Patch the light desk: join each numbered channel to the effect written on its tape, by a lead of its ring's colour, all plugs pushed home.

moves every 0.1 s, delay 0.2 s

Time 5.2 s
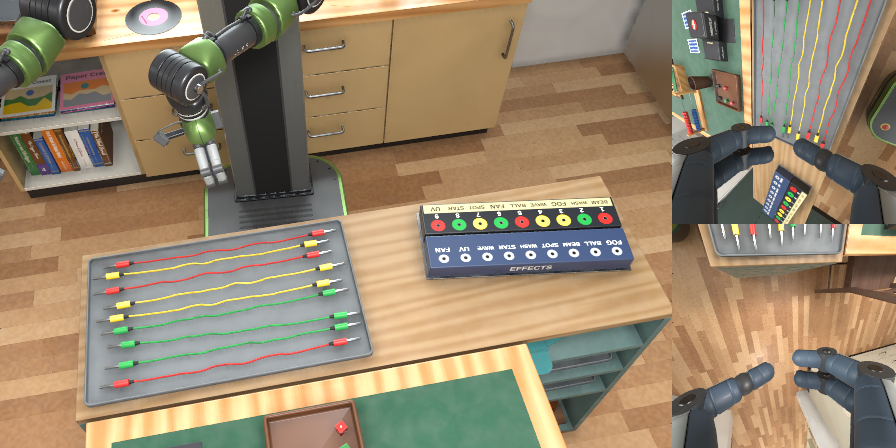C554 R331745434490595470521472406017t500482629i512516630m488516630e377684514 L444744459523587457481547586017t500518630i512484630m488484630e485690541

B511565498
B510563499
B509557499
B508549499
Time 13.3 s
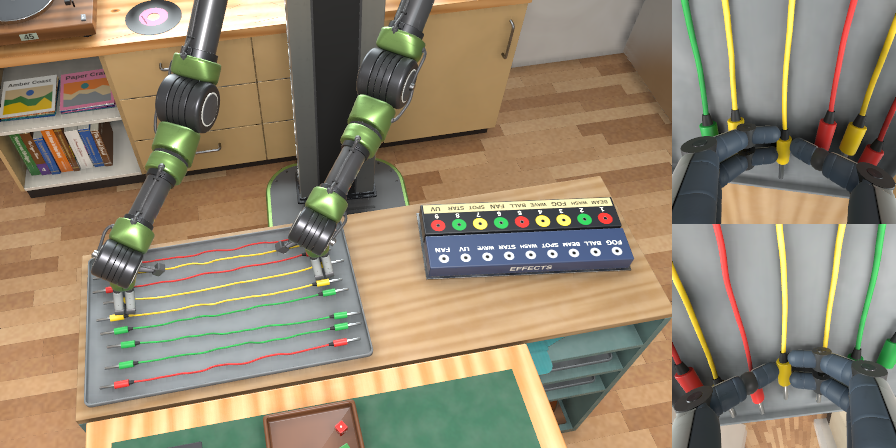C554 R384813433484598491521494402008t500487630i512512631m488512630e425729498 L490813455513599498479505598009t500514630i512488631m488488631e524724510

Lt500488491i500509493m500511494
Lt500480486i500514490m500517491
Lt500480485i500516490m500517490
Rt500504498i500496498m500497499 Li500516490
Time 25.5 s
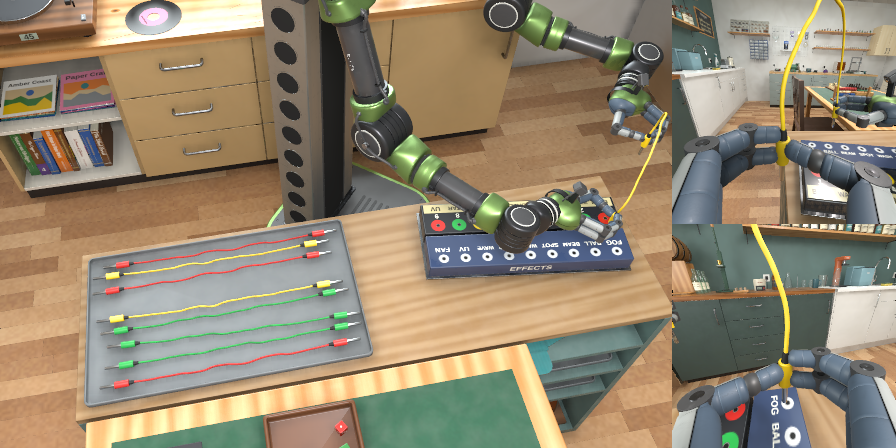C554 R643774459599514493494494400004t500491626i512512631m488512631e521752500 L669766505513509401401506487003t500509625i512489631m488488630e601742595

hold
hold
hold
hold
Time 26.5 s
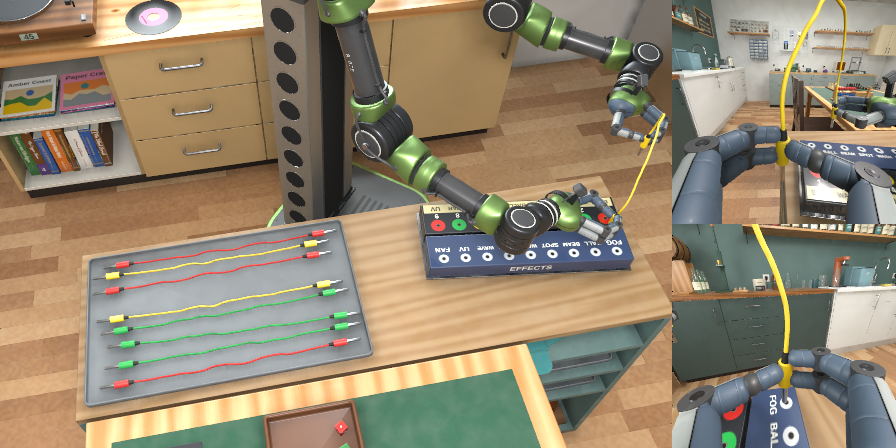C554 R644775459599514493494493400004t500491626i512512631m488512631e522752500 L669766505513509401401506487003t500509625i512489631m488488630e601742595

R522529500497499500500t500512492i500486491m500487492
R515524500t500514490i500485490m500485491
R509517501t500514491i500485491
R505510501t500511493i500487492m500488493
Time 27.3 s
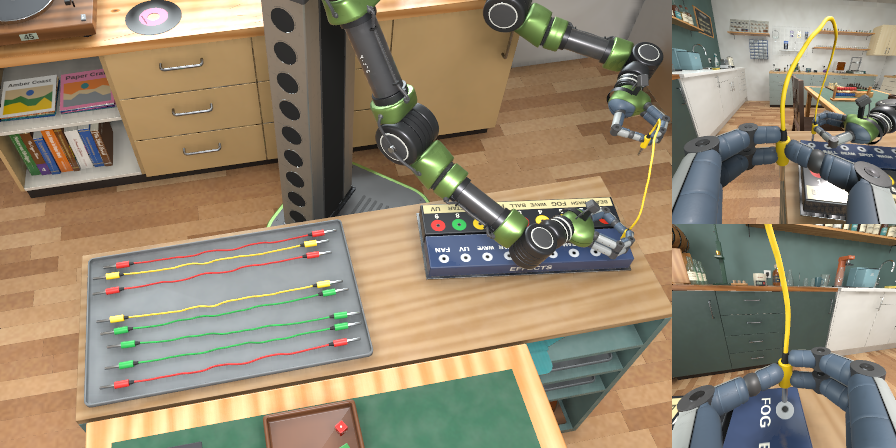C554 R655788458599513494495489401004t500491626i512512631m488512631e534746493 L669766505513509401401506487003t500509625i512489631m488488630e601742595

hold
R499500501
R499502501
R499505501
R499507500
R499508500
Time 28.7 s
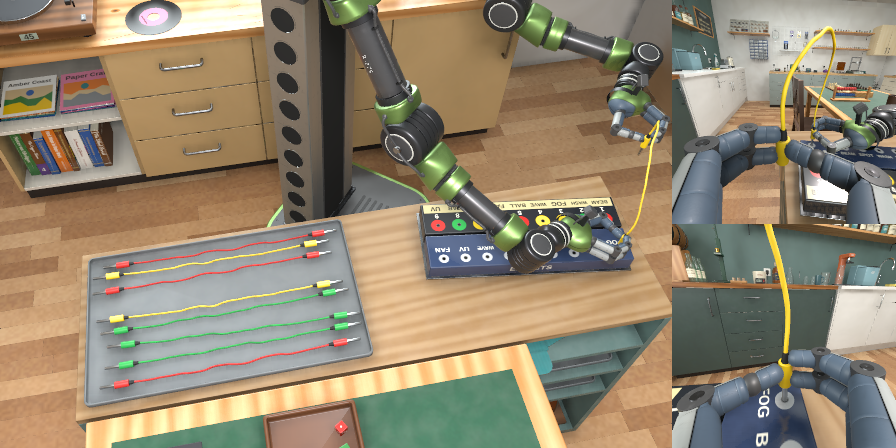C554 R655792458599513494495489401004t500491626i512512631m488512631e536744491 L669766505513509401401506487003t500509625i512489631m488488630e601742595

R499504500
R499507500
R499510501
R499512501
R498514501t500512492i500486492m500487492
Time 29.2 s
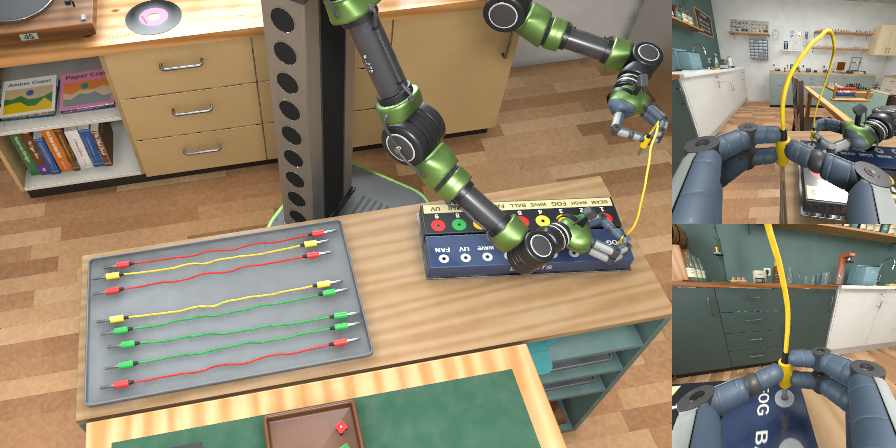C554 R655793458599513494495489401004t500491626i512512631m488512631e537744490 L669766505513509401401506487003t500509625i512489631m488488630e601742595

R498516501t500514490i500485490m500485491
R498515501t500516489i500483490m500484490
R497517502t500517488i500482489m500483490
R498515502
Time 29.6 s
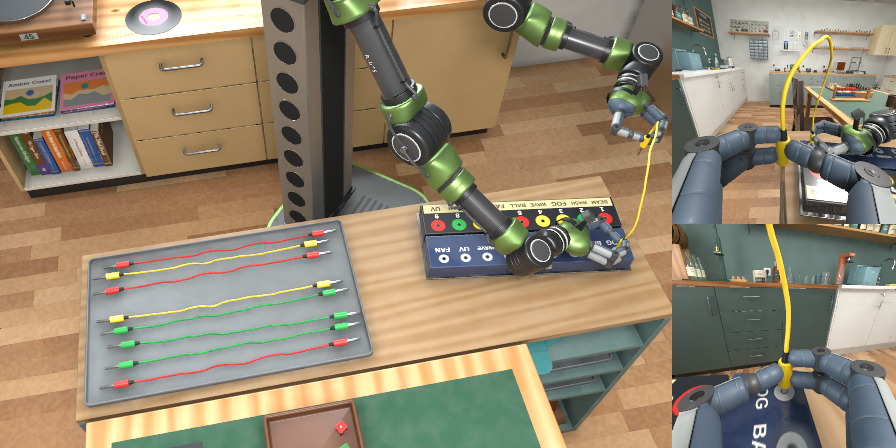C554 R655796458599512494495488401004t500491626i512512631m488512630e540741488 L669766505513509401401506487003t500509625i512489631m488488630e601742595

hold
R497508502
hold
hold
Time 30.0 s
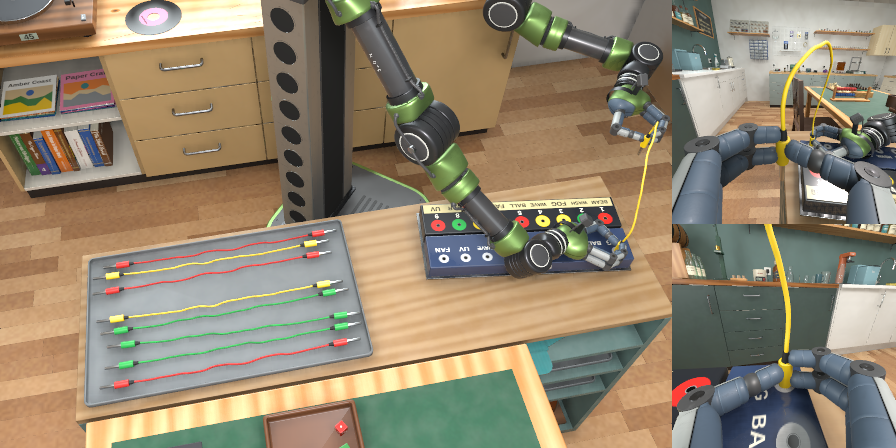C554 R655799458599512494495488401004t500491626i512512631m488512630e543738485 L668766505513509401401506487003t500509625i512489631m488488630e601742595

R497505501t500516488
R498502501501500502500t500511493i500488492m500488493
R498500501t500499500i500498497m500499497
R498498501t500490504i500506500m500506500
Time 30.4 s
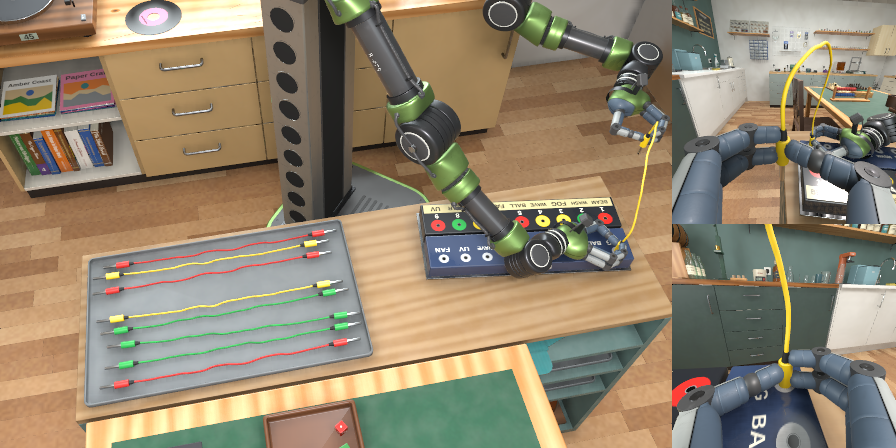C554 R655799458599512494495488401004t500491626i512512631m488512630e544738485 L668766505513509401401506487003t500509625i512489631m488488630e601742595

R498498501500501500500t500488504i500507500m500508500
Rt500488504i500508500m500508501
R495497501t500494502i500505500m500504501
R489496501t500499500i500501500m500501500
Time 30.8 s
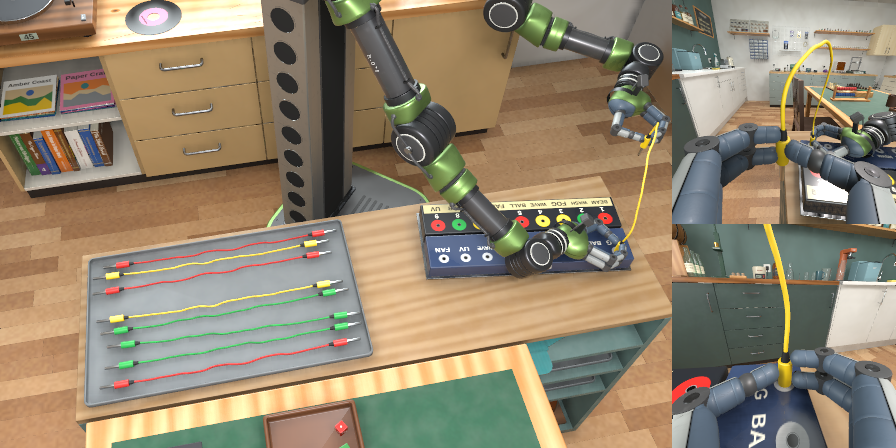C554 R655799458599514494495489401015t500484628i512516630m488516630e541740487 L669766505513509401401506487003t500509625i512489631m488488630e601742595

R480495502
R470494503 L498499500
R458491503t500501500 L492501498
R449488504 L483502496
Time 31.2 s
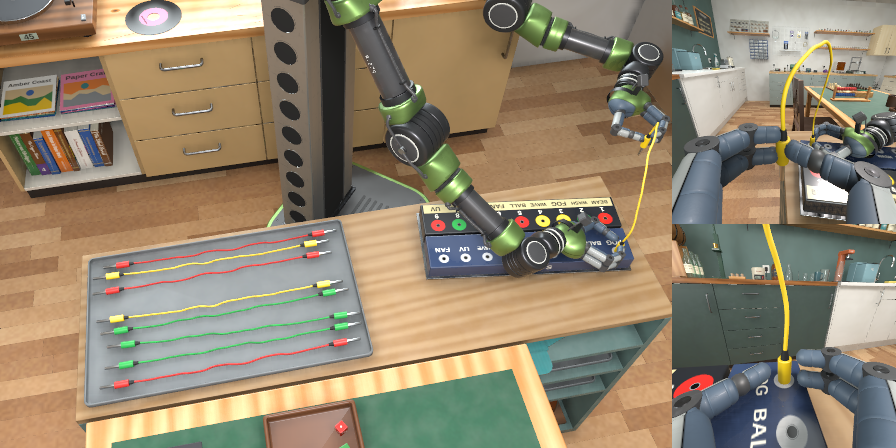C554 R652798458599513493494489401024t500479630i512520630m488520631e538743489 L669766505513509401401506487003t500509625i512489631m488488630e601742595

R441485504 L468506492501500500500
R437482505 L454509488
R435480505500501499500 L441511484502500500500
R434477506500502499500 L435513481
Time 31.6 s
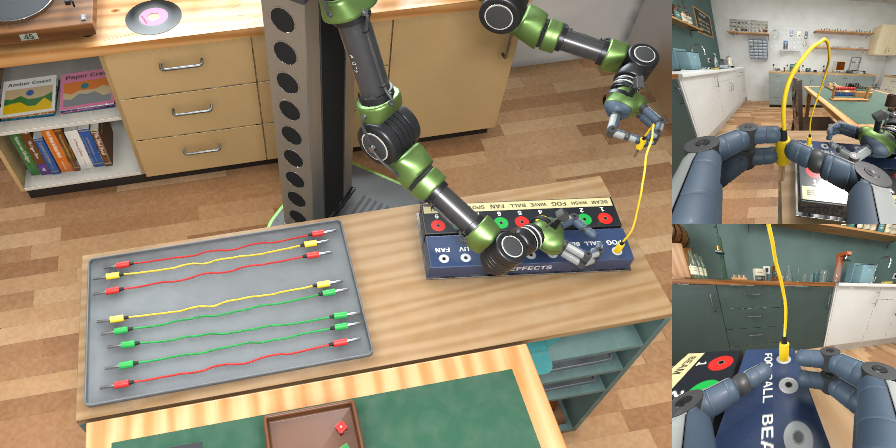C554 R639796459599514493494489401023t500480630i512519630m488520630e523751498 L665767504513510401401506487003t500509625i512489631m488488630e597744596

R433475506500505499500 L433514479502499500500
R433472506500506500500 L436517476
R434470506500508500500 L444521471501500501500
R435469506500508500500 L453525466
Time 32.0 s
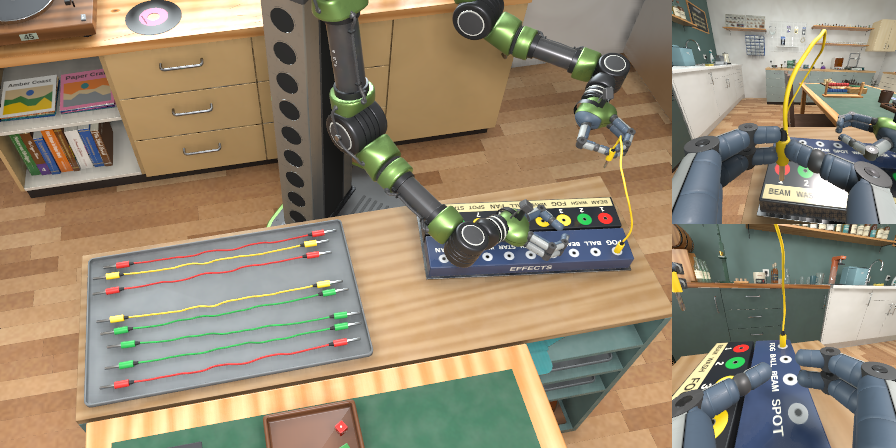C554 R619789460599514491493489401023t500480630i512519630m488520630e507756510 L647771498514512402401506487003t500509625i512489631m488488630e583751598

R437470506500509499500 L466528463
R440471506500508499500 L477529463500500500500
R451476505500507499500 L487527467
R463482504499505499500 L494524473
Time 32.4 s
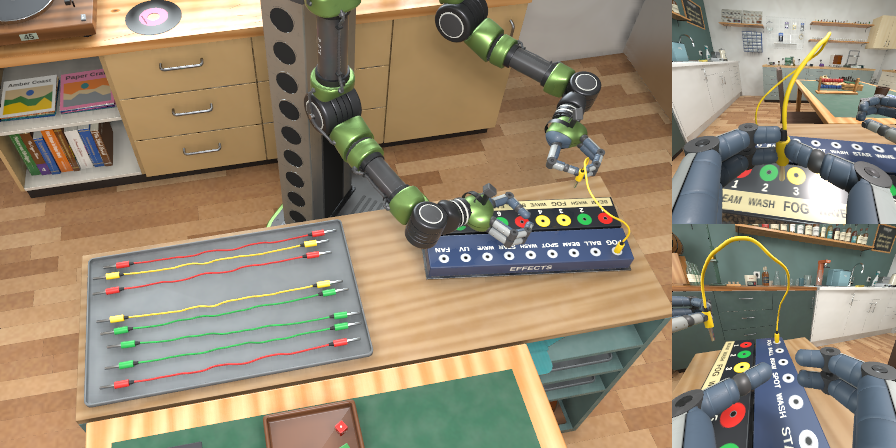C554 R598780461598514483484489402023t500480630i512519630m488520630e495756525 L631778488514513402401506487003t500509625i512489631m488488630e575753598

R478489503 L498519480
L500514487
R495497501 L500508493
hold
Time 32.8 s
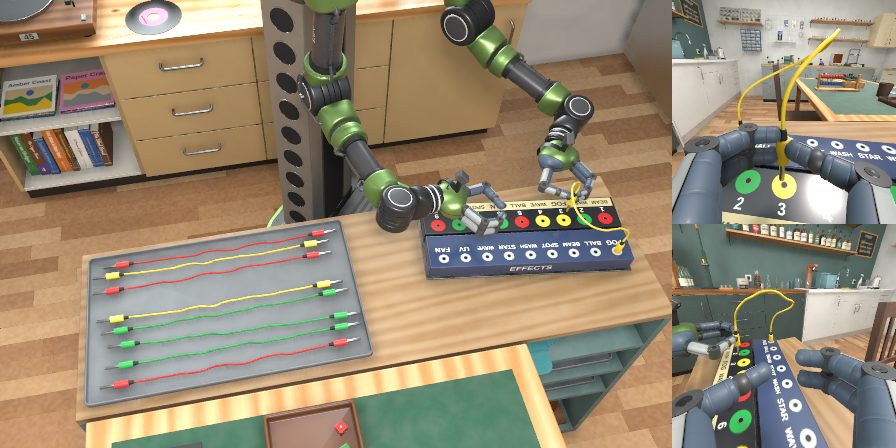C554 R585774462596513477478489403023t500480630i512519630m488520630e491755536 L629786479514512402401506487003t500509625i512489631m488488630e578751592

hold
hold
hold
L499501501
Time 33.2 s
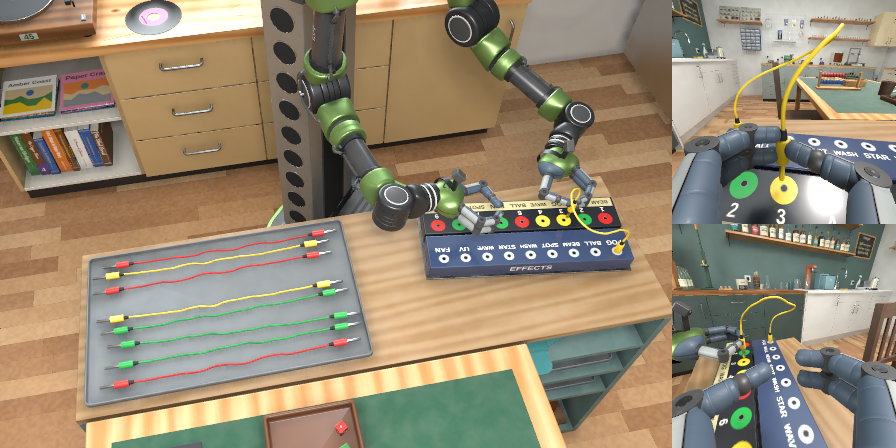C554 R584773462596513476478489403023t500480630i512519630m488520630e491755537 L629788477514513402401506487003t500509625i512489631m488488630e580750590

L498503501
L498506501
L497508501
L497509501
L498509501
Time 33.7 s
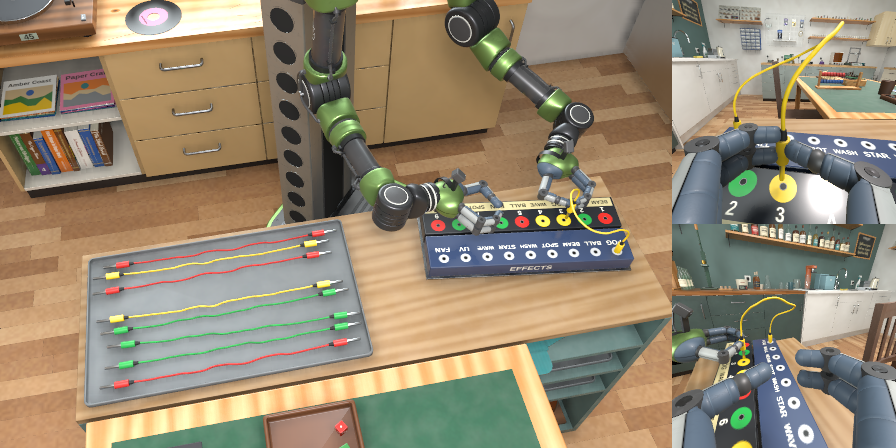C554 R584773462596513476478489403023t500480630i512519630m488520630e491755537 L628789477514513402401506487003t500509625i512489631m488488630e580749590

L498508501
L499506501
hold
hold
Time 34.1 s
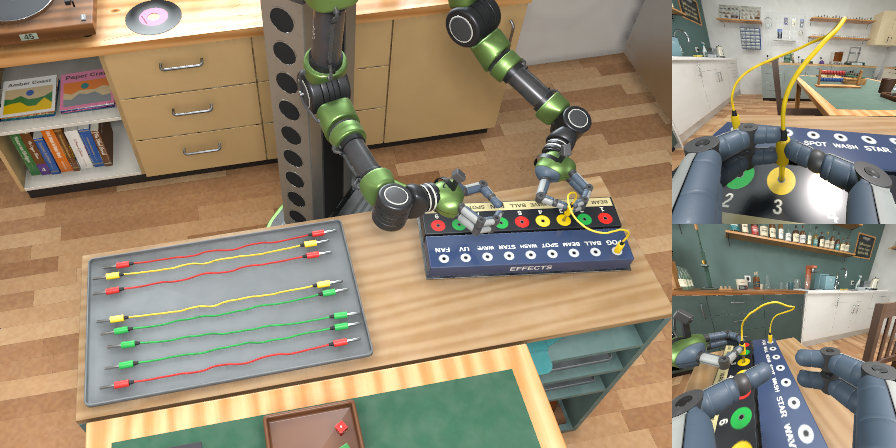C554 R584773462596513476478489403023t500480630i512519630m488520630e491755537 L628792477514513402401506487003t500509625i512489631m488488630e581749589

hold
hold
hold
hold
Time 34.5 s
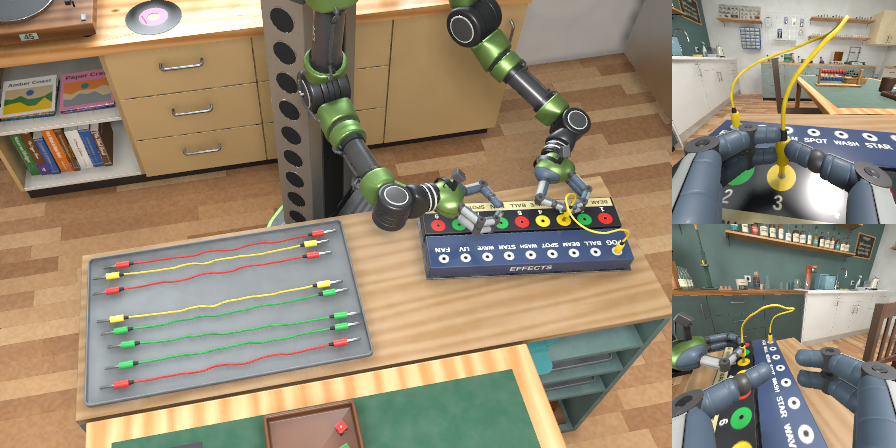C554 R584773462596513476478489403023t500480630i512519630m488520630e491755537 L628793477514513402401506487003t500509625i512489631m488488630e581749589

L499501500
L499504500
L499507500
L499511501
L499514501
L499517502500500500500
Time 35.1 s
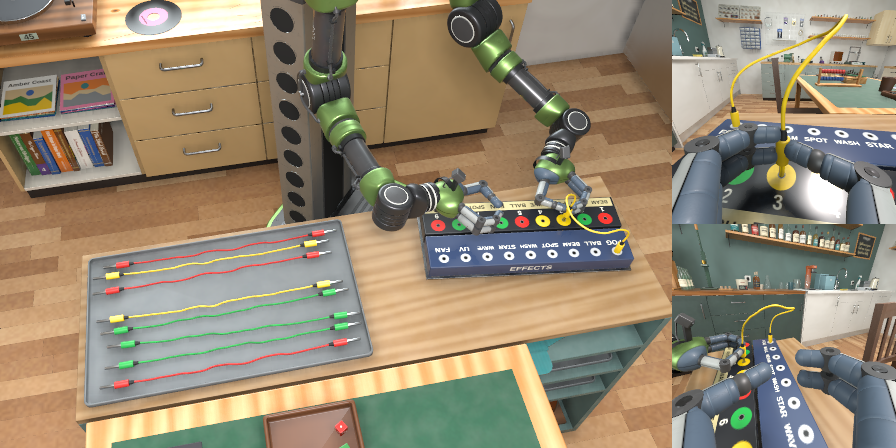C554 R584773462596513476478489403023t500480630i512519630m488520630e491755537 L628794477514513402401506487003t500509625i512489631m488488630e581749588

L498516501
L497519502
L497520502
L498515501
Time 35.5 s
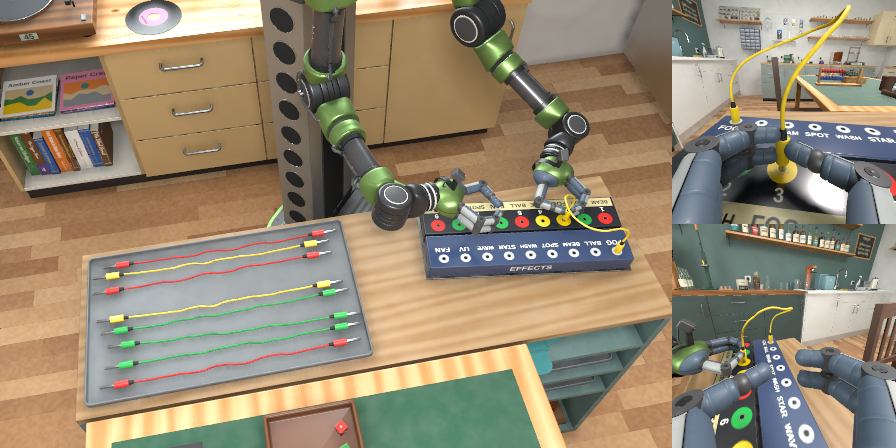C554 R584773463596513476478488403023t500480630i512519630m488520630e491754537 L628796477514512402401506487003t500509625i512489631m488488630e583747587

L497512501
L497512501
hold
hold
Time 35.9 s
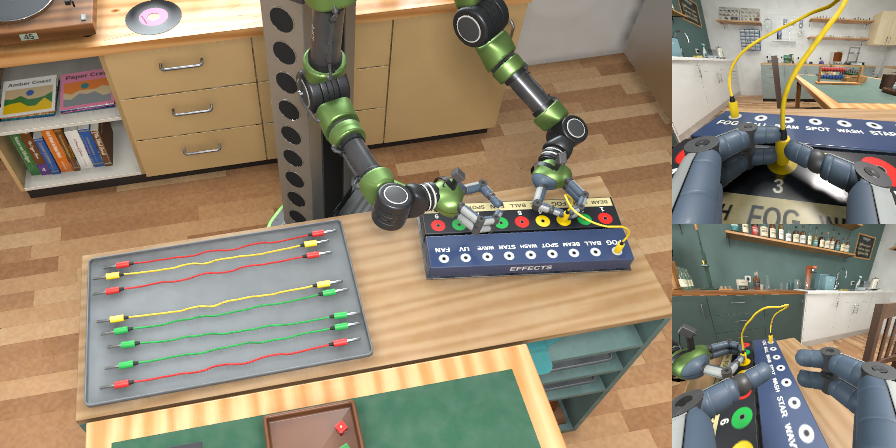C554 R584773463596513476478488403023t500480630i512519630m488520630e491754537 L628799477514511402401507487003t500509625i512489631m488488630e585746585

hold
L498509500t500486491i500515490m500516490
L499506499t500495498i500506495m500507495
L500504498t500507503i500496499m500497499
L501502498t500511505i500492500m500493500
Lt500512505i500492500m500493500
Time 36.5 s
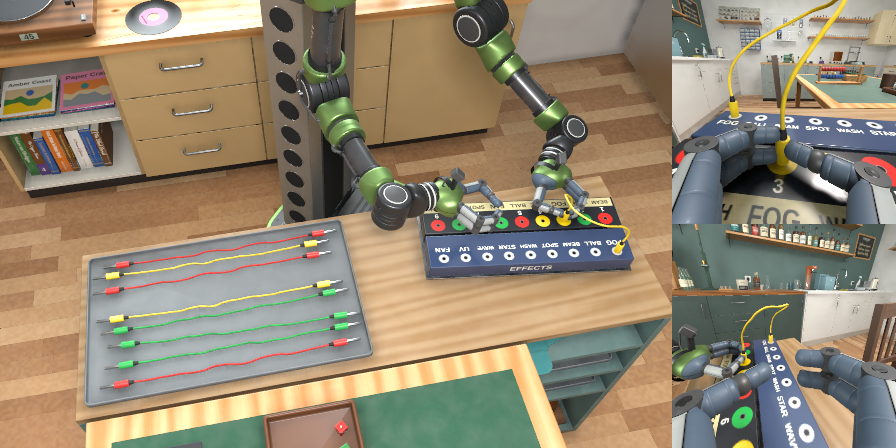C554 R584773463596513476478488403023t500480630i512519630m488520630e491755537 L628799477514512402401507487004t500509625i512489631m488488630e585747585

Lt500510504i500493501m500493501
L499498503t500503501i500497500
L498497509i500500501m500496501
L497496517t500498499i500501500m500497501
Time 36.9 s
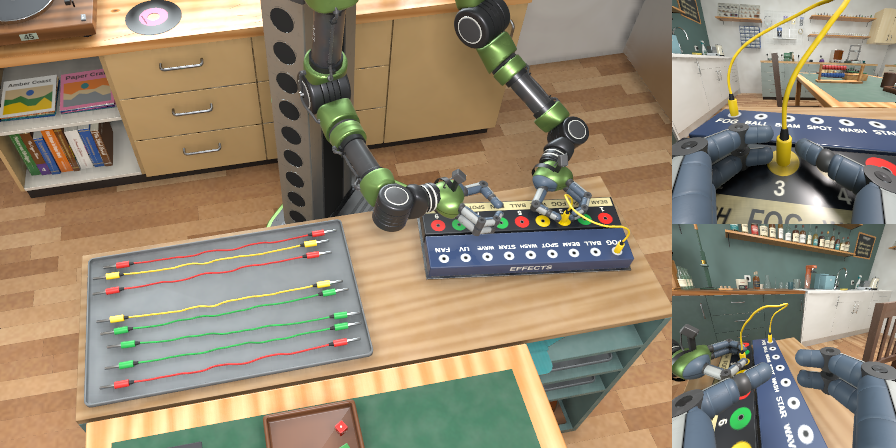C554 R584774462596513476478489403023t500480630i512519630m488520630e491755537 L628800476514513402401506487022t500521630i512481630m488482630e585747585

L496495525m500500501
L495494534m500502500
L494490541i500501500
L493484547
